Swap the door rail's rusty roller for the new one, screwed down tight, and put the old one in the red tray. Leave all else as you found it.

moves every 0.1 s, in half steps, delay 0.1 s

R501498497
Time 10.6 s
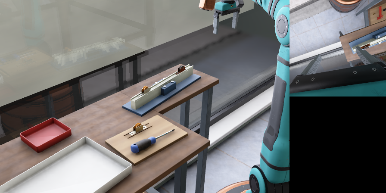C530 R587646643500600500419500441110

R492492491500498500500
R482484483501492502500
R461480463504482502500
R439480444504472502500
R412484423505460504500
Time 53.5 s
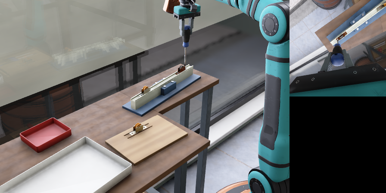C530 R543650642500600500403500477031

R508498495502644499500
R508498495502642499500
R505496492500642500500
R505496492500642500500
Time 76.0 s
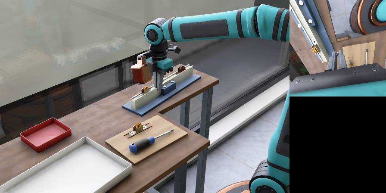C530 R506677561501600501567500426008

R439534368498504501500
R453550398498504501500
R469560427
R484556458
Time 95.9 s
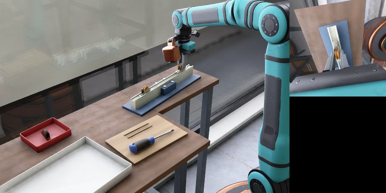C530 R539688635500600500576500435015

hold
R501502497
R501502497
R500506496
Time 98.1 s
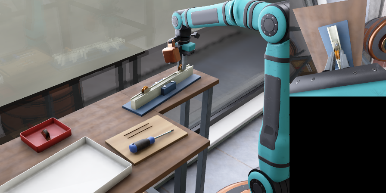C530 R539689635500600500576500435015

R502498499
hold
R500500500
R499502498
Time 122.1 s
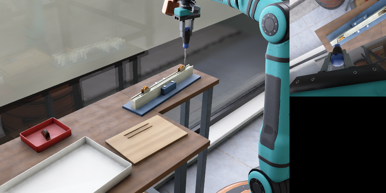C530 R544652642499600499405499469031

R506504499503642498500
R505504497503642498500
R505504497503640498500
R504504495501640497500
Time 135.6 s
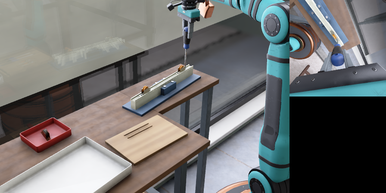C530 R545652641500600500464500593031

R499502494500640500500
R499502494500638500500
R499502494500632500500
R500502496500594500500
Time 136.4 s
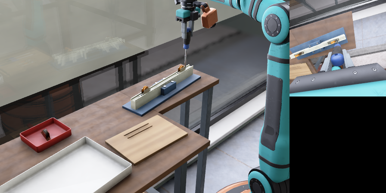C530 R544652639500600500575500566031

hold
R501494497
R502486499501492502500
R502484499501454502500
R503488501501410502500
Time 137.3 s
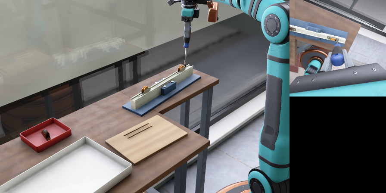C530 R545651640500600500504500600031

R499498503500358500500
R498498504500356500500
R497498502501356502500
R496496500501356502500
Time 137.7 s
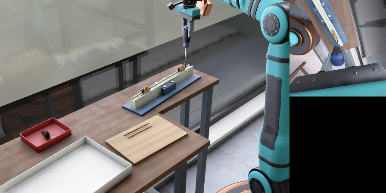C530 R544651641501600500429501570031

R496496500501356502500
R494496499500356500500
R494498499500358500500
R495498496500358500500
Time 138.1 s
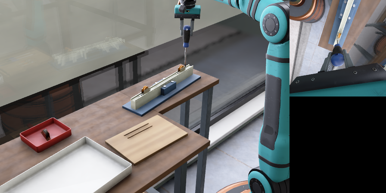C530 R543651641500600500400500495031

R495496496501356502500
R497496495501356502500
R497496495500356500500
R499498494500358500500
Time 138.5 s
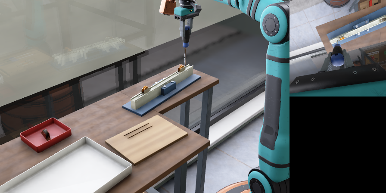C530 R543651641500600501436500423031

R497498492500356500500
R499498491500356500500
R502496492500356500500
R503496493499356498500
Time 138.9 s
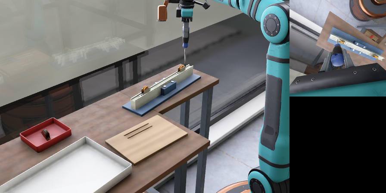C530 R542651640500600501514501401031

R503498493499362498500
R501504494499398498500
R502512496500448500500
R502512499500520500500
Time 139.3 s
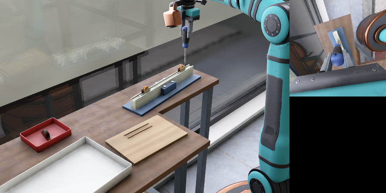C530 R543651639500600500570500428031

R498508501500582500500
R498502504500622500500
R498502504500638500500
R500502504501644502500
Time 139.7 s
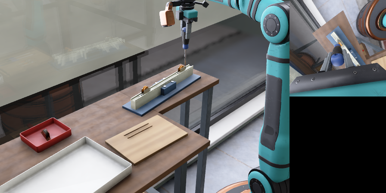C530 R542652640500600500532500405031

R502502503501644502500
R502502503501646502500
R502502503500646500500
R504502502502646499500
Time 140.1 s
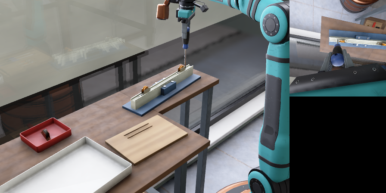C530 R543652641500600500443500418031

R504502502502644499500
R504502500502644499500
R506502499502646499500
R506502499502646499500
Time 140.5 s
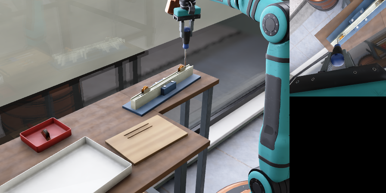C530 R543652641500600500401500487031

R505502497502646499500
R505502497500644500500
R504502495500644500500
R504502495500646500500
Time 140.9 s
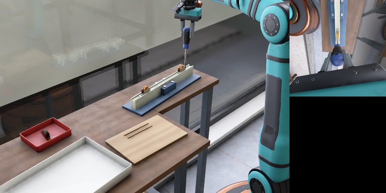C530 R544652641500600500423500564031

R503502493502646499500
R503502493502646499500
R500502493500644500500
R500502493500644500500
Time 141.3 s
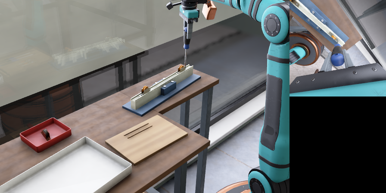C530 R545652640500600500496500600031

R499502494500644500500
R497502492500642500500
R497496495500608500500
R498488497
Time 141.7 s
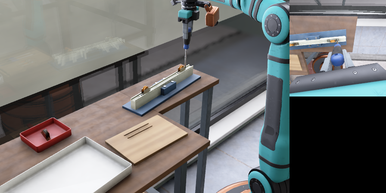C530 R544652639500600500568500574031

R500486500500488500500
R503486501500426500500
R506492501500382500500
R504496502500364500500
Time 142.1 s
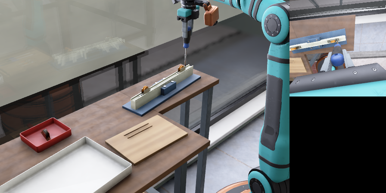C530 R545651640500600500555500583031

R502496503502358499500
R499496503502358499500
R498496504503358501500
R498498504501356502500
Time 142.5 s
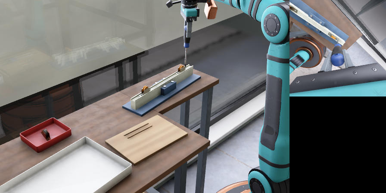C530 R545651641501600500478500597031

R497498502500356500500
R497496502500356500500
R496496500500356500500
R494496499501356502500
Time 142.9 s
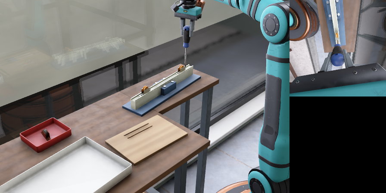C530 R544651641501600500408501540031

R494498499501356502500
R495498496501358502500
R495498496500358500500
R497496495500358500500
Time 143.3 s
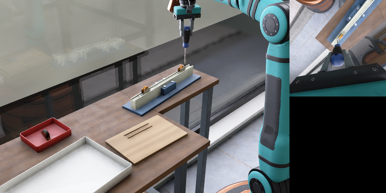C530 R543651641500600500405500469031

R497496495500356500500
R499496494500356500500
R497498492500356500500
R499498491500356500500
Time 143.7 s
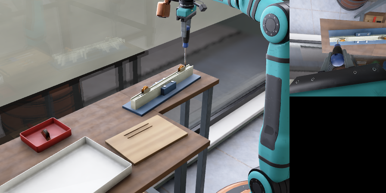C530 R542651641500600501469501405031

R500498493500356500500
R503496493499356498500
R503496493499358498500
R503502493499390498500
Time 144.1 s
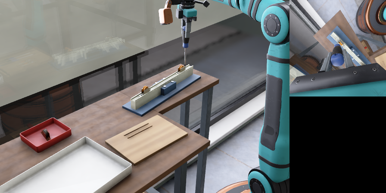C530 R543651640500600501540501408031

R501512494500434500500
R501514497
hold
hold
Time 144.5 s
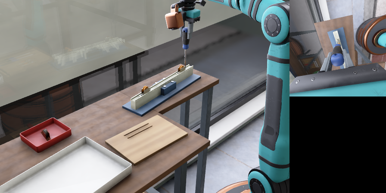C530 R543652639500600500572500430031

hold
R500502500500548500500
R498502501500594500500
R498502504500630500500
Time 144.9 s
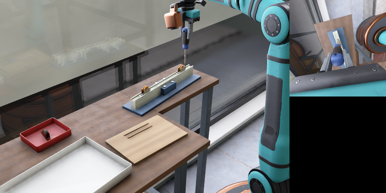C530 R543652640500600500556500417031

R498502504500640500500
R500502504500644500500
R500502504501646502500
R502502503501646502500
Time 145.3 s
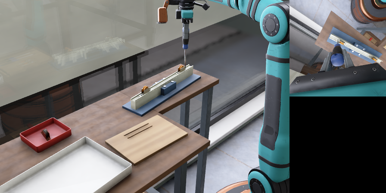C530 R542652641500600500489500401031

R504502502501646502500
R504502502501646502500
R504502502500646500500
R506502501500646500500
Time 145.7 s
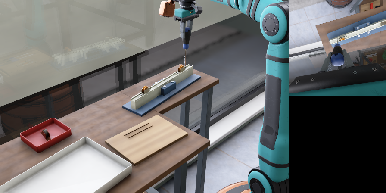C530 R543652641500600500419500441031

R504502500502646499500
R505502497502646499500
R505502497502646499500
R505502497502646499500
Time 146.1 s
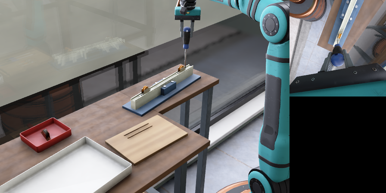C530 R544652641500600500405500530031

R504502495502646499500
R504502495502644499500
R503502493502644499500
R501502494502646499500
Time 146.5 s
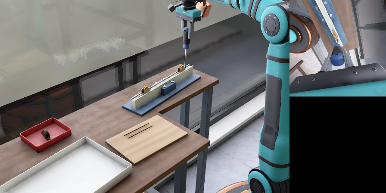C530 R545652641500600499449501586031

R500502493502646499500
R499502494502646499500
R499502494502646499500
R499502494500640500500
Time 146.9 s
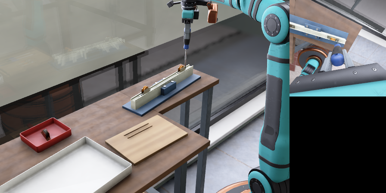C530 R545652640500600500529500596031

R500494496500604500500
R501486497500554500500
R502484499500482500500
R503488501502420499500
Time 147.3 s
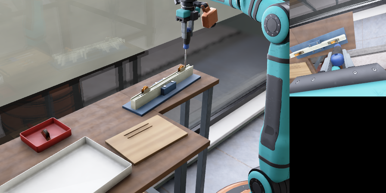C530 R544651640500600499571500570031

R503494501500380500500
R502496503500364500500
R500496504501358502500
R500496504501356502500
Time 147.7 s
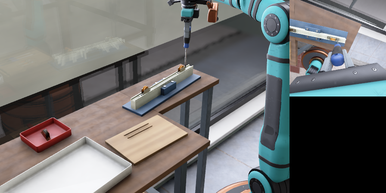C530 R545651640500600499507501600031

R499498503503356501500
R498498504502356499500
R497498502502358499500
R496496500500358500500
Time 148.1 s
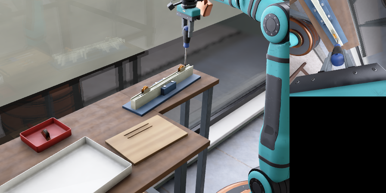C530 R544651641501600500431501572031

R496496500501356502500
R494496499501356502500
R494496499500356500500
R495498496500356500500
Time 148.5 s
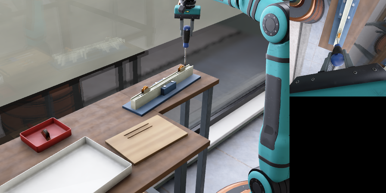C530 R543651642500600500400500497031

R495498496500356500500
R497498495498356501500
R497496495498358501500
R499496494500358500500
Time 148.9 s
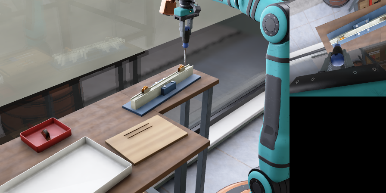C530 R543651641500600500435500424031

R497496492500358500500
R499496491500356500500
R500498493500356500500
R503498493500356500500
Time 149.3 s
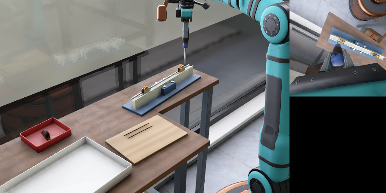C530 R542651640500600501512501401031

R503498493500360500500
R503504493499394498500
R502512496
R499512498499514498500
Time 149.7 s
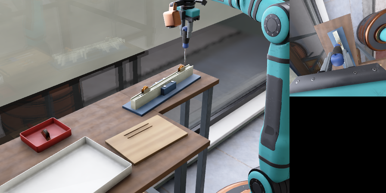C530 R543652640500600500570500428031

R498508501500576500500
R499502503500618500500
R499502503501636502500
R500502504501644502500
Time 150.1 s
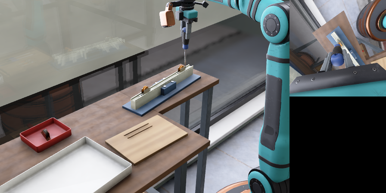C530 R542652640500600500524500403031

R500502504501646502500
R502502503501646502500
R502502503501644502500
R504502502501644502500
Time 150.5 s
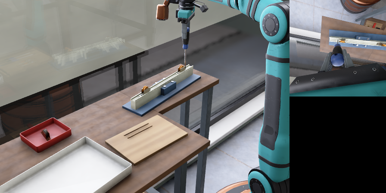C530 R543653641500600500444500417031

R504502502501644502500
R503502501501646502500
R504502500502646499500
R504502500502646499500
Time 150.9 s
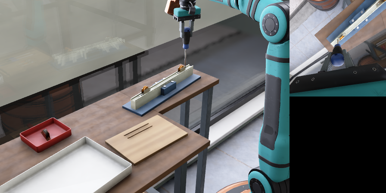C530 R543653642500600499401500485031

R505502497503644501500
R505502497503644501500
R504502495503644501500
R504502495502646499500
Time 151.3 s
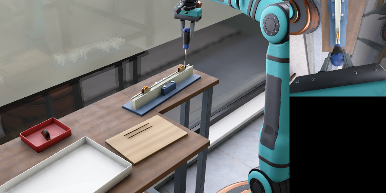C530 R544653641500600499416500555031

R501502494502646499500
R501502494502646499500
R500502493502644499500
R500502493502644499500
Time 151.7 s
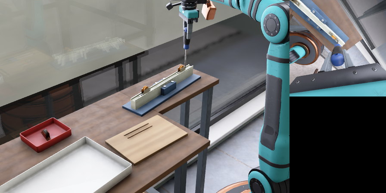C530 R545653640500600499495501600031

R499502494502644499500
R499502494502644499500
R500502496500612500500
R501502497500568500500
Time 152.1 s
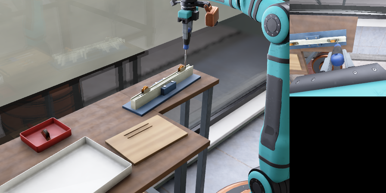C530 R544653639500600500567500574031

hold
hold
hold
hold
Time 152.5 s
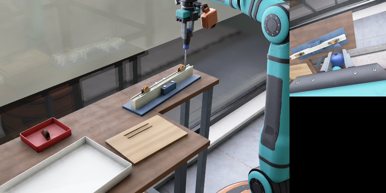C530 R544653640500600499576501565031

R501494497502500499500
R501486497502492499500
R502484499502454499500
R503488501502410499500
R503494501500376500500
